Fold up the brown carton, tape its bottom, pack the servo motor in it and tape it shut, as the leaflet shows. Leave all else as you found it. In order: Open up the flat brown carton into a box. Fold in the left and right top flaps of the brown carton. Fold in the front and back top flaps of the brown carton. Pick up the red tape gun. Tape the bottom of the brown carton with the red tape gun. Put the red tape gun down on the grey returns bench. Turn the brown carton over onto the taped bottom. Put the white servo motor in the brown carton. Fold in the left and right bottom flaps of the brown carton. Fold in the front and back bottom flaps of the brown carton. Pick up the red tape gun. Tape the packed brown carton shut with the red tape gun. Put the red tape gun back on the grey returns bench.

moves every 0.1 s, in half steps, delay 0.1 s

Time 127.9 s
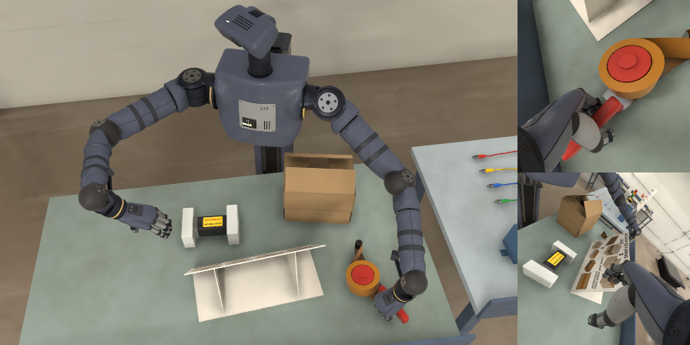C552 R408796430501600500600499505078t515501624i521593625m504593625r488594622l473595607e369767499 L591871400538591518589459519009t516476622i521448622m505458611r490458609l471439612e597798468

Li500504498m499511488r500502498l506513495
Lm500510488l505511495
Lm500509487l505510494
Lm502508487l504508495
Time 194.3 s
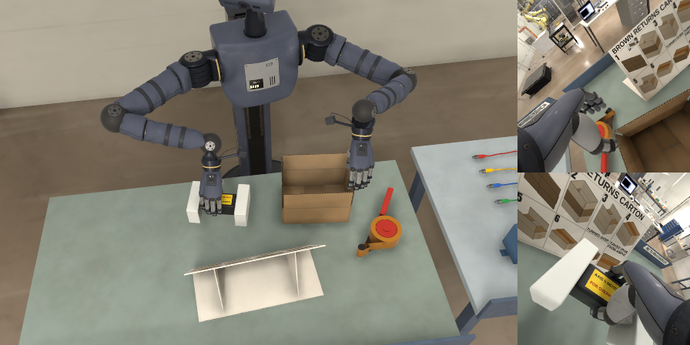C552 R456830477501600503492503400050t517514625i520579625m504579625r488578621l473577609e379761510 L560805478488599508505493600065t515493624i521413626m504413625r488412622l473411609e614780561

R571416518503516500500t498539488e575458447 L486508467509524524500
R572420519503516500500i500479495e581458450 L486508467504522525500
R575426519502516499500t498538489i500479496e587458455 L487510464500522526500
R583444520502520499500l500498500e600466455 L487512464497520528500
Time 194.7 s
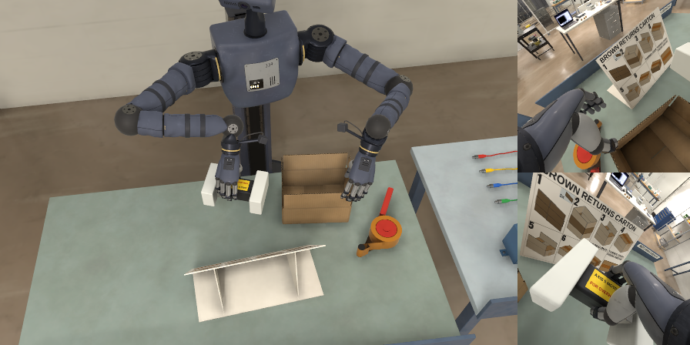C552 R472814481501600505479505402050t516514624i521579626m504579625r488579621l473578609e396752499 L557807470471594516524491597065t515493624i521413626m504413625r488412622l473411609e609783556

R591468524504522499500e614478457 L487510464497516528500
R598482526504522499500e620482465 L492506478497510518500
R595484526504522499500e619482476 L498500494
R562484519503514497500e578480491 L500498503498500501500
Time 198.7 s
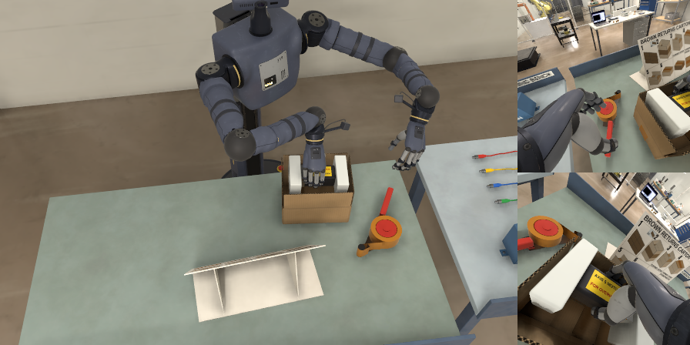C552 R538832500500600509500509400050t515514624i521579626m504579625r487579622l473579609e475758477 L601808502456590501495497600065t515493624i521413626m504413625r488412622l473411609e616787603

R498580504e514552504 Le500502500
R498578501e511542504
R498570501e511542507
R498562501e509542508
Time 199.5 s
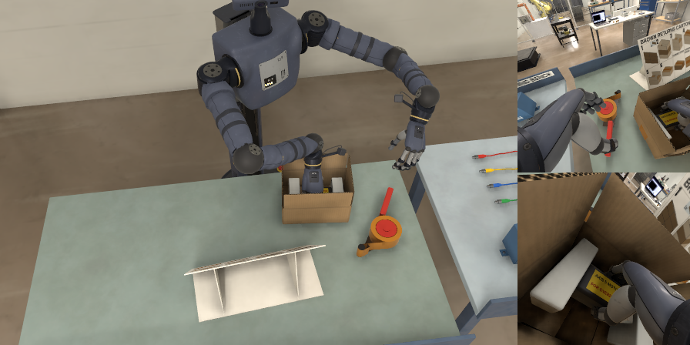C552 R538862501500600509500509400050t515514624i521579626m504579625r487579622l472579609e480777479 L601808502456590500495497600065t515493624i521413626m504413625r488412622l473411609e616787603

hold
R498494501
R498500501t498530493i499485497m501492498r501495499
Rt499510499i500495500m500497500r500498500l500499500
Rt500499500i500501500m500501500r500501500l500501500
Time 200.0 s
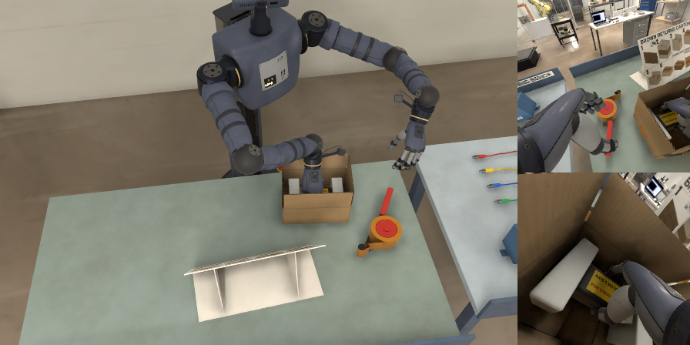C552 R538863501500600508500508400050t515514625i521579625m504579625r488579622l472578609e480778479 L601808502456590500495497600065t515493624i521413626m504413625r488412622l473411609e616787603

Rt500499499i500503500m500503500r500503500l500503500
R498496501t500498500i500504500m500504500r500504500l500505500
Rt500497500i500504500m500504500r500505500l500505500
Rt500489500i500511500m500511500r500511500l500509500
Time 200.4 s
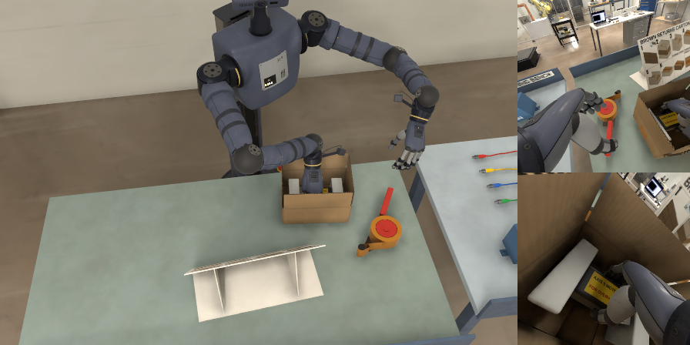C552 R538862501500600508500508400057t515510624i521582626m504583625r488582622l473582609e480778479 L601808503456590500495497600065t515493624i521413626m504413625r488412622l473411609e616787603

Rt500492500i500507500m500507500r500507500
Rt500496500i500503500m500503500
Rt500501500
Rm500499500l500502500
hold
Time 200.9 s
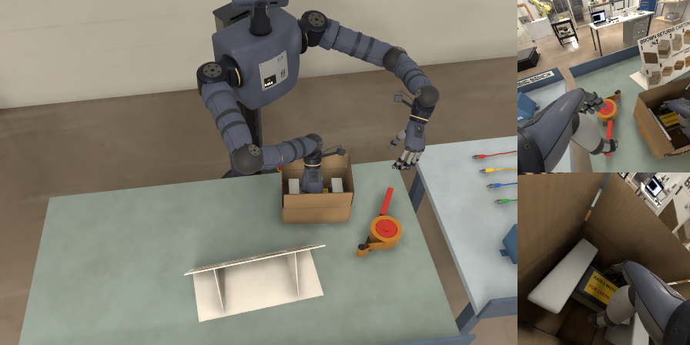C552 R538862501500600509500509400072t515503624i521589626m504589625r488590622l473590609e480778479 L601808503456590500495497600065t515493624i521413626m504413625r488412622l473411609e616787603

hold
hold
R500500500
R500500497
hold
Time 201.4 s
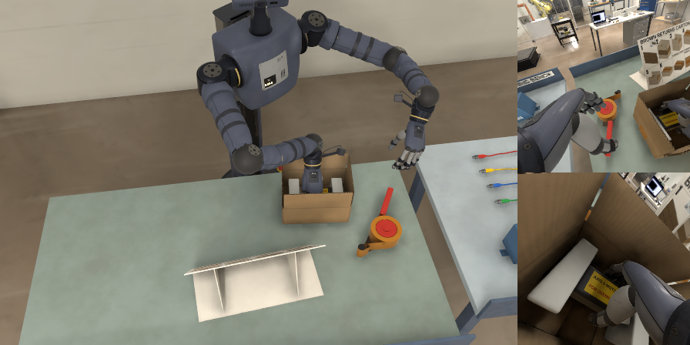C552 R538863501500600509500509400071t515503624i521589626m504589625r488590622l473590609e480778479 L601808503456590500495497600065t515493624i521413626m504413625r488412622l473411609e616787603

hold
R500500500
Rt500501500
R498492501
R500454503e499468496
R501412502500502500500e492444491
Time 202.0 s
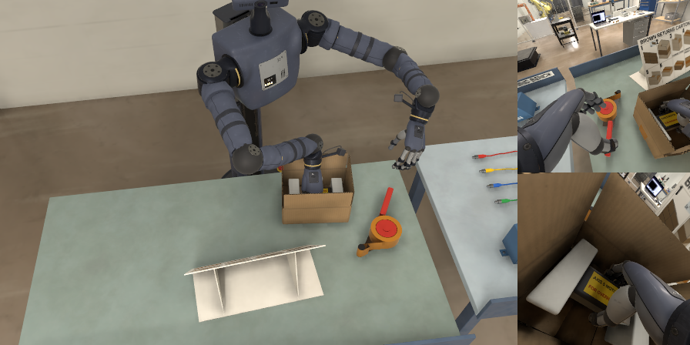C552 R538862501500600509500509400070t515504624i521589626m504589625r488590622l473590609e480777479 L601808503456590500495497600065t515493624i521413626m504413625r488412622l473411609e616787603

R503394503e491438492
R504394505e491438495 Le500502500
R505394506e494442499
R504394505e489444499
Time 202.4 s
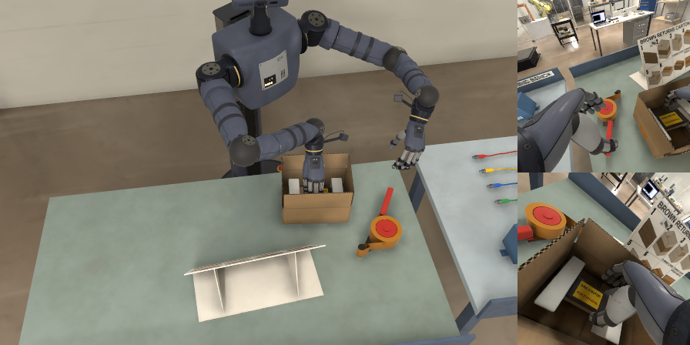C552 R539841501500600508499508400070t515504624i521589626m504589625r488590622l473590609e478764477 L601808503456590500495497600065t515493624i521413626m504413625r488412622l473411609e616787603

R491402502505500496500e472446497
R473416501511500491500
R441450496517498483500
R412484489522498477500 L492500499
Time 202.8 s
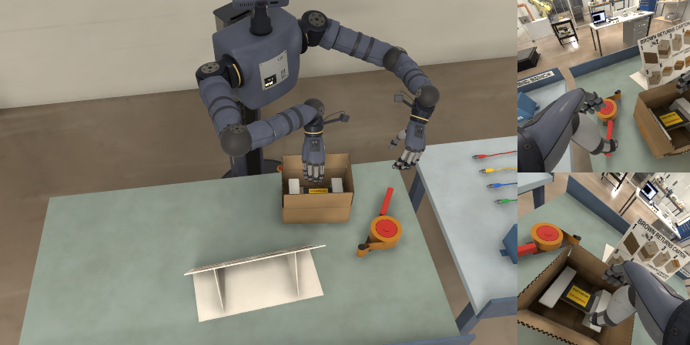C552 R535818502505599514500514401070t515504624i521589626m504589625r488590622l473590609e464753474 L601808503456590500495497600065t515493624i521413626m504413625r488412622l473411609e616787603

R401498485526498474500 L462512500
R400500488527498473500 L432526501
R403500491526498474500e305530542 L421532504
R404500490526498474500e304526573 L424538505
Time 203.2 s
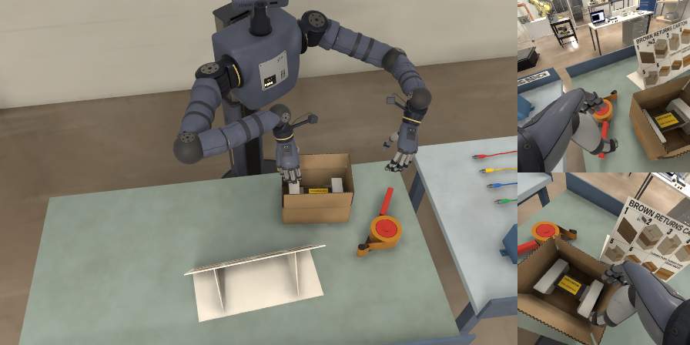C552 R517817500522593530505530405070t515504624i521589626m504589625r488590622l473590609e433758475 L593811502456590500495497600065t515493624i521413626m504413625r488412622l473411609e616789604

R406506488526498474500e320530599 L438552503
R417516487524498476500 L451568503
R456550490517500483500 L467576501
R495578497509500492500 L480578501
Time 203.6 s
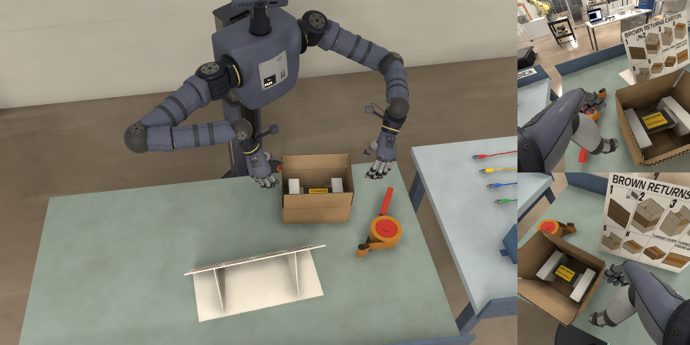C552 R498818499538579547514546412070t515504624i521589626m504589625r488590622l473590609e395765494 L579822503457590500495497600065t515493624i521413626m504413625r488412622l473411609e614796605

R508558501503500497500 L492550499
R504520499
hold
hold
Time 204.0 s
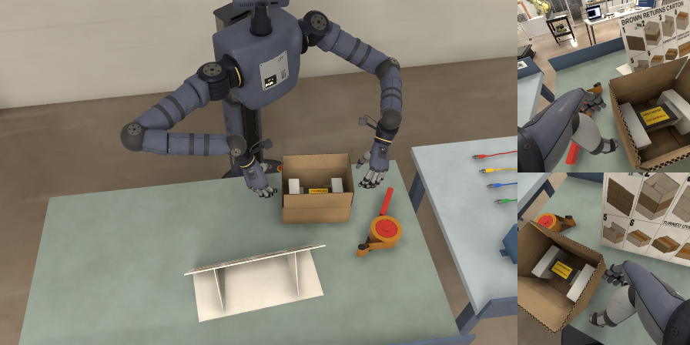C552 R498829498541575551516549414070t515504624i521589626m504589625r488590622l473590609e393767496 L577833503456590500495497600065t515493624i521413626m504413625r488412622l473411609e611801605

hold
hold
R504500499 L503502497
R504500499 L505502496
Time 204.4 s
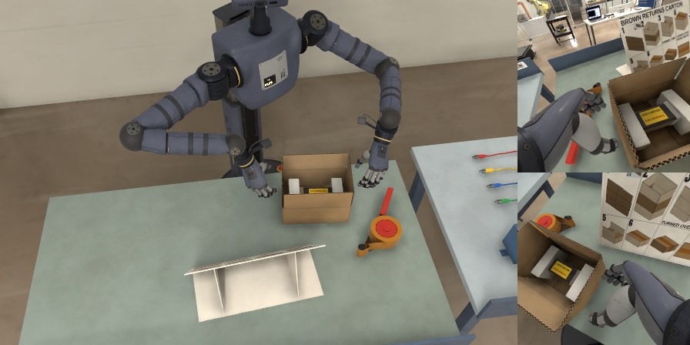C552 R497829498542576550516549414070t515504624i521589626m504589625r488590622l473590609e393767496 L576833503456590500495497600065t515493624i521413626m504413625r488412622l473411609e611801605

hold
L499500498
hold
R500500500 L500500500
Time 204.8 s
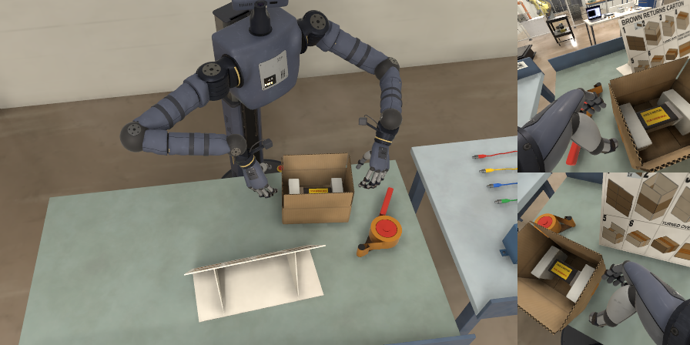C552 R497829498541576550516549414070t515504624i521589626m504589625r488590622l473590609e394767495 L577833503456590500495497600065t515493624i521413626m504413625r488412622l473411609e611801605

R504500502 L497500500
R520496512496500501500 L478496502500498500500
R539494523491502502500 L458494503499496498500
R552498523491502505500 L450498502500498497500
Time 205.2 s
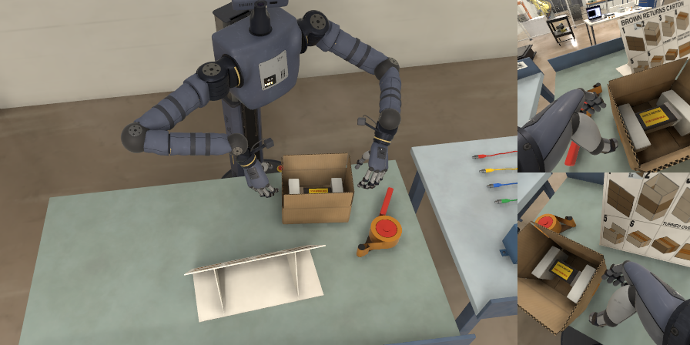C552 R499829499541577549516547413070t515504624i521589626m504589625r488590622l473590609e396767493 L574833503456590500495497600065t515493624i521413626m504413625r488412622l473411609e611801605

R555502520492504506500e583498444 L449504500501500494500e495500484
R552512520494502505500e584500451 L450514499501500494500
R548520521497500505500i502499500e577506459 L452522500501500494500t503500501
R543532515501498507500i503499500e573510467 L454532501501500494500t504499501i501499499
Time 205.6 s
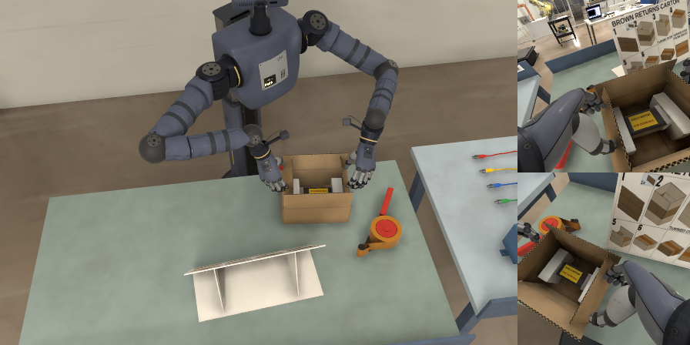C552 R510829503539581543512542410070t515504624i519590625m504589625r488590622l473590609e412767482 L564834503460592500493498600065t512494624i520414626m504413625r488412622l473411609e610801602

R538540506501498507500i503499500 L459540500499500493500
R534546501502500506500i502498500 L464546500499500493500t505499501
R530544502502500506500i502499500 L472546500
R518528501 L483530501t506498500
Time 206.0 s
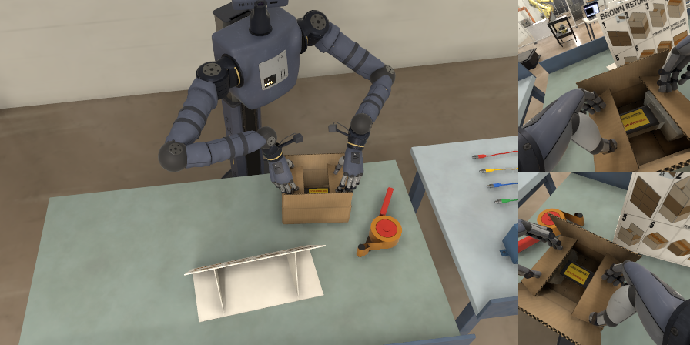C552 R518837505535583543509543410069t515504624i521588625m504589625r488590622l473590609e426770476 L556841503465594500493498600066t513494624i521413625m504413625r488412622l473411609e607806599

R507514502i500501500m500501500 L493516503502500499500t500499500
Ri499501500r500503500 Lt498500499
hold
R498498501t500496500i499504500m500504500r500508500l499505498 L500502500
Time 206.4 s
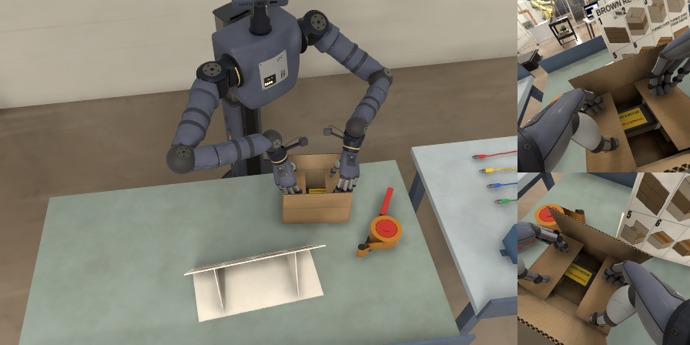C552 R520840505533584543508543410070t515504624i522589625m504589625r487588621l473590609e431772475 L554844503467594499493499600064t516492625i521413625m504413625r488412621l473411609e606807599

R498460507t500488500i499513500m500512500r500515499l499510496 L513466497r500502500
R494420512502498499500t501481497i500519497m500520498r500524498l500514493 L526428494
R496408514499492498500t501479493i500524490m500527492r500523494l499522486e488452502 L533408494r500501500e512476493
R502420512494484499500t501478489i500531480m500526486r500523488l499521484e496454501 L530406496500502500500r500499500e522448490
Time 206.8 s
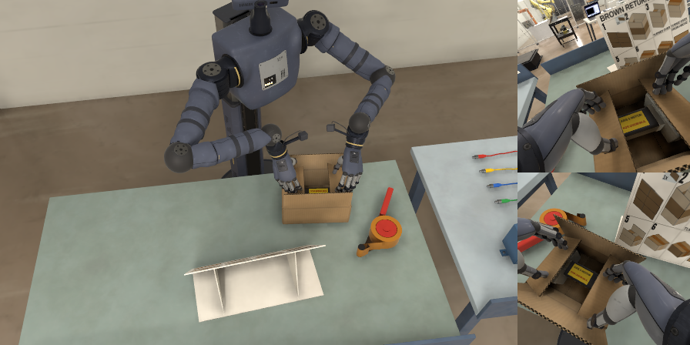C552 R520832506533584543509543410094t515493624i521602625m504601625r487603621l472599605e429768475 L557836502466594499493498600065t515493624i521413625m504413625r488413621l473411609e607804598

R508454504492476499500t499479485i500519486m500517488r500519486l497520482 L526420510502512496500r500499500
R513488494489470499500t498486489i500511491m500511491 L524438524501520492500
R518502491486468498500t500494493i500502498 L513466536501526489500
R517504492486466498500t500498498i500501500l499504496 L504488543502530486500
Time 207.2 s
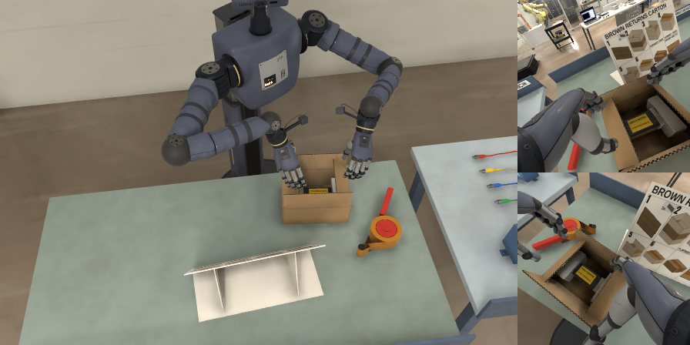C552 R521821507527586543525537410096t515466609i521628608m504627611r487629607l471620589e429762475 L563819504469595502501498600065t515493624i521413625m504413625r488413621l473411609e612793598

R517506492486466498500l499503496 L500500548502532486500
R515506493487468497500 L500500551502532486500
R515506493487468497500 L502500550502532486500
R517506492485468497500e506492498 L500500548502532486500
